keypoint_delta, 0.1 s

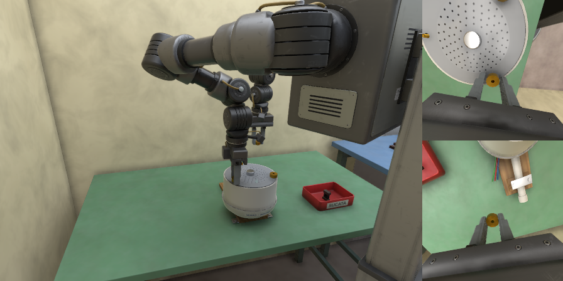R 203 395 1048, 0 100 0, -99 0 -13, 24. L 80 418 762, 0 100 0, 11 0 -99, 33. Base. Camera 596, 0 35 94, 100 0 0

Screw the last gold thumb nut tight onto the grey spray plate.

R500500500476500497524500503 L500499500526500511474500490 B500500500
